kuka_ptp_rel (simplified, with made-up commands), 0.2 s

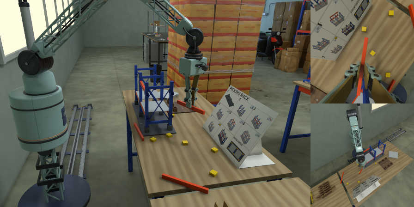R joints 29 46 83 -1 51 42, 815 -434 212, 0 -1 -100, -94 -34 0, 11. Torso joints 221. Base. Camera 294 -1469 658, 28 89 -37, 96 -29 1

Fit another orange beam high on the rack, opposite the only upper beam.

PTP_REL {A1 -2.76, A2 -2.19, A3 2.32, A4 -0.22, A5 -0.08, A6 8.52}
GRIP(0.3)
